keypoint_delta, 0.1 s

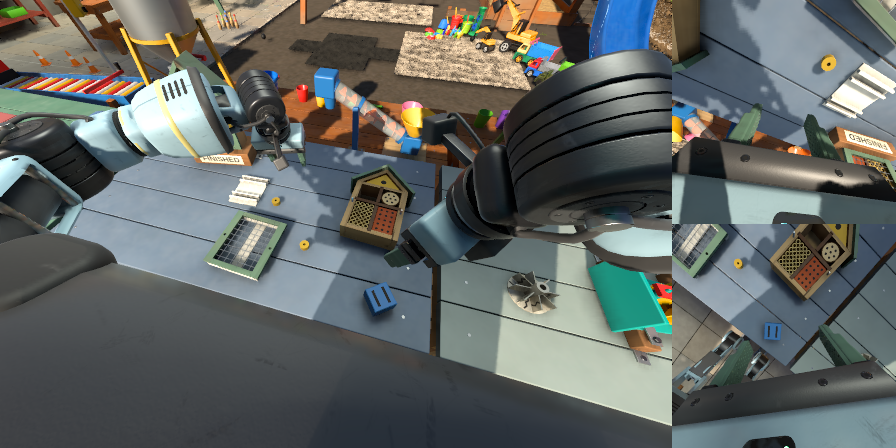R 120 280 165, -11 95 29, 79 -9 60, 93. L -122 404 473, 5 94 33, -100 5 1, 60. Base. Head 15 56. Camera 531, 0 83 56, 100 0 0

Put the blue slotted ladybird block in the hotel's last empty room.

R487559497510500506508507476 L457496526495500497494500507 B500500500 E500500
